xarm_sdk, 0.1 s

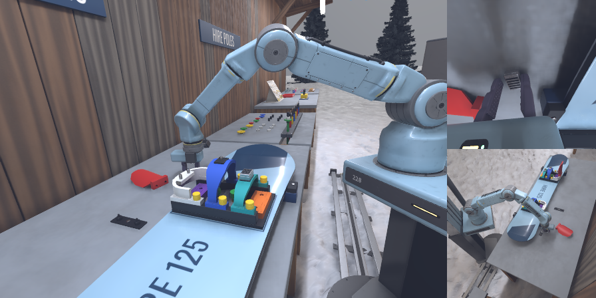R 625 -293 16, 0 -1 -100, -89 45 -1, 32. Base. Camera 715 425 325, -25 -92 -30, -96 28 -7
arm.set_servo_cartesian([625.3, -293.4, 15.8, -179.6, -0.5, -117.0])
arm.set_gripper_position(382)
base.move(0.0, 0.0, 0.0)

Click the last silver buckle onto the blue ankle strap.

arm.set_servo_cartesian([625.4, -293.4, 15.8, -179.6, -0.5, -117.0])
arm.set_gripper_position(158)
